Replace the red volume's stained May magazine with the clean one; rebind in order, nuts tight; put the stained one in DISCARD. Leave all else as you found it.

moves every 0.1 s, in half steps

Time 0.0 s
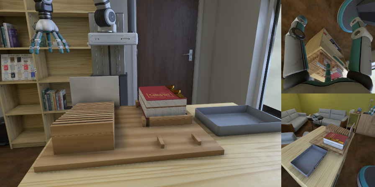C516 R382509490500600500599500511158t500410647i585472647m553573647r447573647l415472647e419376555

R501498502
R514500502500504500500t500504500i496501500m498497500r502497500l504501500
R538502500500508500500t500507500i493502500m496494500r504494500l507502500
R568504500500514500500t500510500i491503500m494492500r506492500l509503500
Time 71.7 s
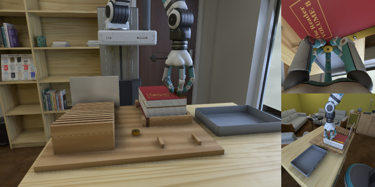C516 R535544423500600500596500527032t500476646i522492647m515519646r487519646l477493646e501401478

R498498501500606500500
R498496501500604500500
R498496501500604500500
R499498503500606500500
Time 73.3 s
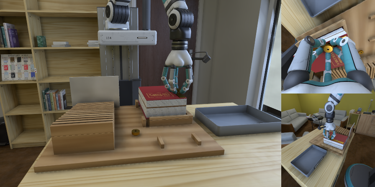C516 R535544424500600501403500477032t500476646i522492647m515519647r486520646l477493646e501401478

R498498501500606500500
R498496501500606500500i499501500m499500500
R499498503500604500500t500503500i496502500m497497500r502498500l504501500
R499498503500604500500t500504500i495502500m496496500r502497500
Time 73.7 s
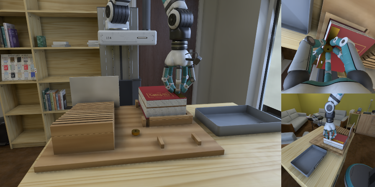C516 R535544423500600501416500554030t500477646i521493647m513518647r486519646l479493647e501401478

R498498501500578500500i495502500m497496500l505501500
R496498502500534500500t500504501i495502500m497495500r502497501l505502500
Rt500504500i500501499m499499499r502497500l505502500
Rt500505500r503496500l500500499
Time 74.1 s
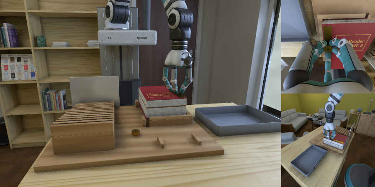C516 R535544423501600500432500573023t500481647i519493647m512516647r488516647l482494648e501401478

Rt500503498i494503497m496495497r502497498l505502497
R499498503500472500500t500506496i487505494m492490494r505493495l511503494
R496498502500430500500t500510494i482506491m489485491r509488492l516505492
R499498503498404501500t500509495i485505492m491487492r508490493l514505493
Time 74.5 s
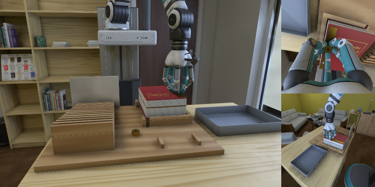C516 R535544423500600501411500546020t500482646i517493647m510514646r488515646l482494647e501401477

R499496503500396500500t500510495i485506492m491486492r510490493l515506492
R497496503500394500500t500511494i483507490m490484490r512488491l517506490
R496496502500394500500
R496496502500396500500
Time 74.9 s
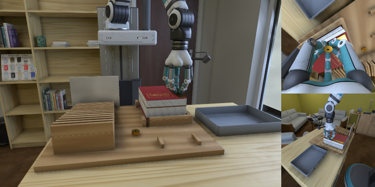C516 R535544423499600500405499468020t500482646i517493647m511514647r488515646l483494647e502401478

R496496502500396500500
R496496502499394498500
R498496501502394499500
R498496501500396500500
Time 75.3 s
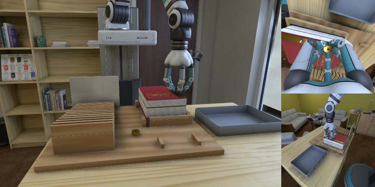C516 R535544423499600500456500410020t500482646i517493647m511514647r488515646l483494646e501401478

R498496501500396500500
R498496501500394500500
R498496501500394500500
R498496501500394500500
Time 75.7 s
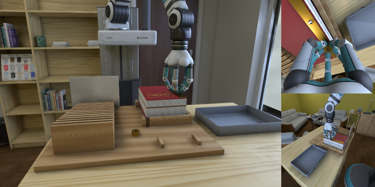C516 R535544423499600500524500403020t500482646i517493647m511514647r488515646l483494646e501401478

R498496501500394500500
R498496501500396500500
R498496501500396500500
R498496501500394500500r512489491l517505490
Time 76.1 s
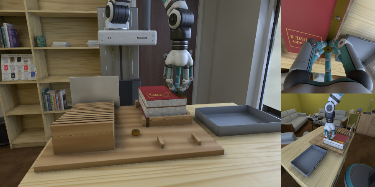C516 R535544423500600500591500458020t500482646i517493647m511514647r488515646l483494646e501401478

R498496501499394498500
R498496501499394498500
R498496501500394500500
R498496501500396500500
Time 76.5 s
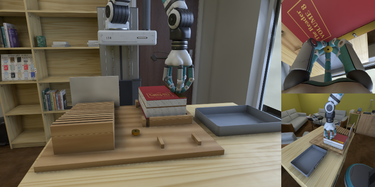C516 R535544423500600500596500527020t500482646i517493647m511514647r489515646l483494646e501401478

R499496503500396500500
R499496503498394501500
R499496503497394499500
R499496503499394498500
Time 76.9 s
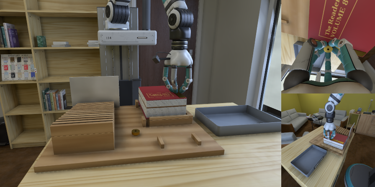C516 R535544423500600500548500587020t500482646i517493647m511514647r489515646l483494646e501401478

R498496501500396500500t500507497i490505495m493490494r508493495l511503495
R498496501500396500500t500501499i498501499m499498499r501499499l502500499
R499496503500420500500t500499500i501500500m500501500r500501500l499500500
R497498503500500500500
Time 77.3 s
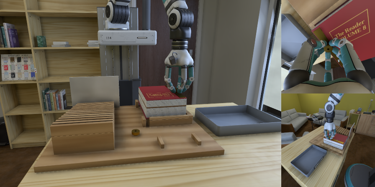C516 R535544423500600500479500598023t500481646i519493647m512516648r488516647l482494647e501401478

R496498502500572500500t500499500m500500499r500500499l499500500
R496498502500600500500i500500499m500500499r499501499
R499498503500604500500t500496499i503499499m502503499r497503499l497498499
R499498503500606500500i504499499r498503500l497498499
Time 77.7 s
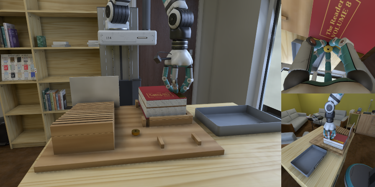C516 R535544423500600500551500586028t500478646i520492646m513517647r487518645l480494646e501401478

R498498501500606500500i503499500m501503500r499502501
R496498502500604500500t500499500i502500500m501502500
R497498503500604500500t500500501
R497498503500604500500t500500501i501501500
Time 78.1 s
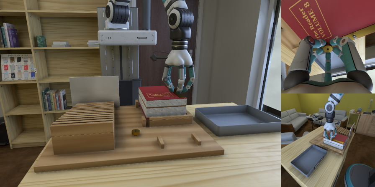C516 R535544424500600500597500524031t500476646i522491646m514519646r486519646l477492646e501401478

R498498501500604500500
R498498501500606500500
R498498501500606500500
R497498503500604500500
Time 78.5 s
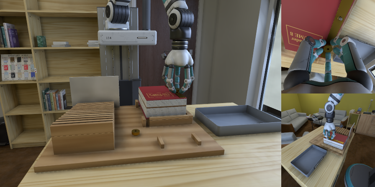C516 R535544423500600500585500447032t500476646i523492646m514519646r486519646l477492646e501401478

R497498503500604500500
R498498501500604500500
R498498501500604500500
R496498502500604500500
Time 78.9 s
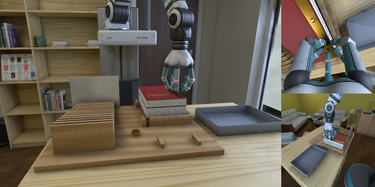C516 R535544423500600500532500405032t500476646i523492646m514519646r486519646l477492646e501401478

R496498502500604500500
R498496501500606500500
R499498503500606500500
R497498503500604500500
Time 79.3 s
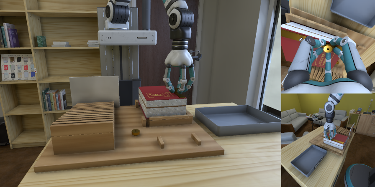C516 R535544423500600501446500416032t500476646i523492646m514519646r486519646l477492646e501401478

R497498503500604500500
R498498501498604501500
R498498501498604501500
R499498503500604500500
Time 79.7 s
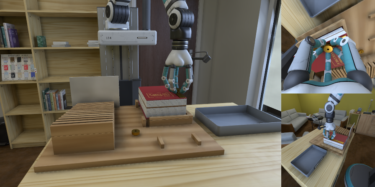C516 R535544423499600500402500479032t500476646i523492646m514519646r486519646l477492646e502401478

R496496502500604500500t500501500m499500500r500499500
R496498502500604500500t500504500i496502500m497497500r502497500l503501500
R497498503499604498500t500505500m497496500r503496500l504501500
R499498503500578500500t500505500i496502500r503496500
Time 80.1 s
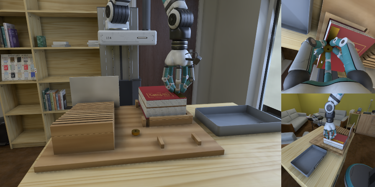C516 R535544424500600501415500553025t500479647i520494647m512517647r488517647l480493646e501401478

R498496501500536500500t500499500i495501500m497496500r503496500l504501500
Rt500499500i499500500m497496500r500499500l504502501
Rm500500499
Rt500503499i496502498m498497498r503495498l503501499
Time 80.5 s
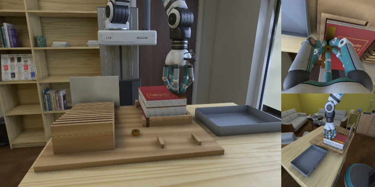C516 R535543423500600501420500560024t500479647i519493647m511516647r488516647l482494648e501401478

R498500501500472500500t500508496i489504494m494491494r507490494l509503494
R498498501500428500500t500510495i487505493m492489493r509488492l511504492
R498498501500402500500
R499498503499396498500t500509496i487505493m492488493r509488492l512505493
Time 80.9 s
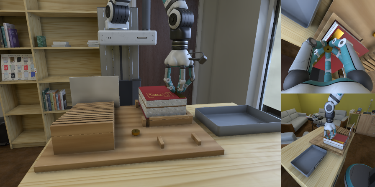C516 R535544423500600501400500509021t500481646i517494646m510515646r489515647l483494646e501401478

R499496503499396498500t500510495i485505492m492487492r511486491l514505492
R498496501500396500500t500511495i484505491m491486491r511485490l515505492
R499496503500396500500
R499496503499394498500m491486491
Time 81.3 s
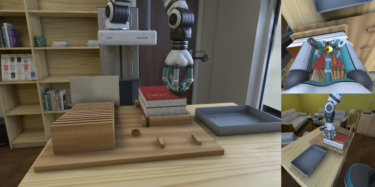C516 R535544423500600500424500436020t500481646i517494646m510515646r489515647l483494646e501401478

R497496503499394498500t500511494l515506491
R497496503500396500500
R499496503500396500500
R498496501500396500500
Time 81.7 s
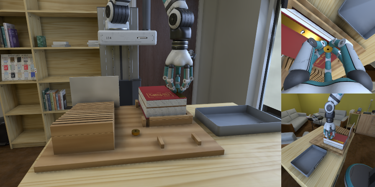C516 R535544423500600500483500402020t500482646i517494646m510515646r489515647l483495646e501401478

R496496502500396500500
R496496502500394500500
R498498501500394500500
R498498501500396500500i485507491l514505492
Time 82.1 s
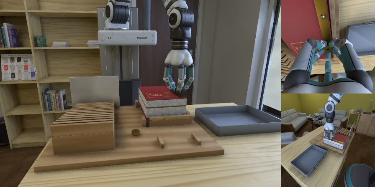C516 R535544423500600500566500425020t500482646i517493646m510514646r489515647l483495646e501401478

R499498503500396500500
R497498503500396500500
R496498502500396500500
R498496501500394500500
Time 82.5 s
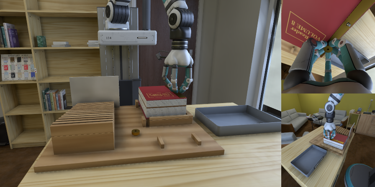C516 R535544423500600500599500484020t500482646i517494646m510514646r489515647l483495646e501401478

R498498501500394500500
R499498503499396498500
R497498503499396498500
R496496502500396500500
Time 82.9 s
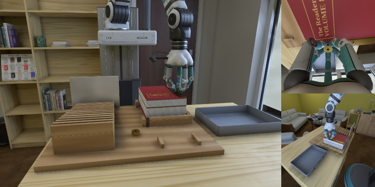C516 R535544424500600500574500567020t500482646i517494646m510514646r489515647l483495646e501401478

R498496501500396500500
R498498501500394500500
R496498502500394500500
R497498503500396500500
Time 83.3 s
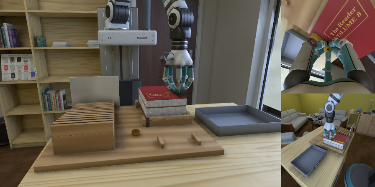C516 R535544423500600500504500600020t500482646i517494646m510514646r489515647l483495646e501401478

R499498503499404498500r510484489
R499498503499440498500
R498496501500478500500
hold
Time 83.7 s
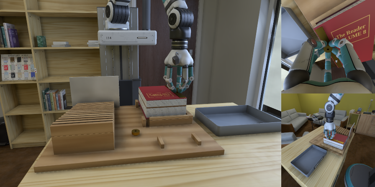C516 R535543423500600501467500594020t500482646i517494646m510514646r489515646l483495646e501401478

Rt499511494i485507491m490486490l513504492
hold
R496494502
R496492502
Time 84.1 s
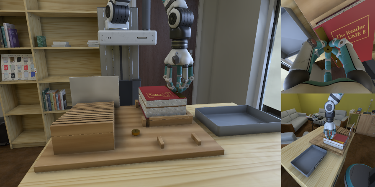C516 R535543423500600501467500595020t500481646i517494646m510514646r489515646l483494646e501401478

R499490503
R499490503t499511494m491486491l513505493
R497488503
R496488502
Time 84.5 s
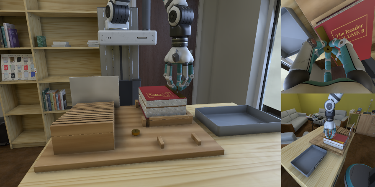C516 R535541423500600500468500595020t500481646i517494646m509514646r489515646l482494646e501400479

hold
hold
hold
R491494489500524500500
R480488476498554501500
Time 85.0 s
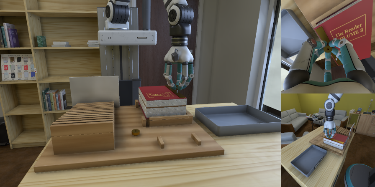C516 R534540422500600501474499597020t500481646i517494646m509514646r489515646l482494646e500399478

R469486461498580501500t499512494r512485490l512506494
R461488454500600500500
R460494450500610500500
R462498449500612500500
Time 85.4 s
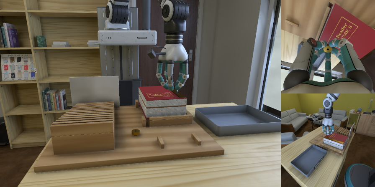C516 R527539412500600500544500590020t500482646i517494646m510514646r489515647l482495647e496401475

R462500451500614500500
R462500451498614501500t499511494m491485491r511484489l513505493
R462500449498612501500
R460500450500612500500
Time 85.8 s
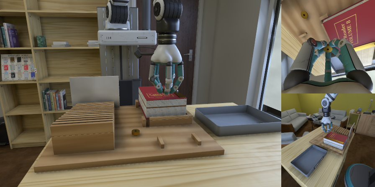C516 R519539401500600500597500526020t500481646i517494646m510514646r489515647l482495647e492405469

R462500451500614500500t499511494m491485490
R462500451498614501500t499511494l512505493
R462500449498612501500t499511494
R460500450499612498500t499511494
